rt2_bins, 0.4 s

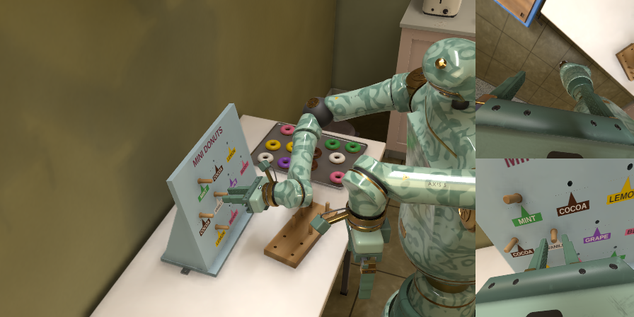R 613 -143 178, 87 -38 -31, -40 -91 0, 28. L 360 386 434, 0 0 -100, 0 -100 0, 110. Base. Camera 567 1164 1279, 1 -80 -60, -100 1 -4

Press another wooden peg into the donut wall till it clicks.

0 76 136 122 148 176 132 191 128 128 128 128 128 128 0 128 128 128
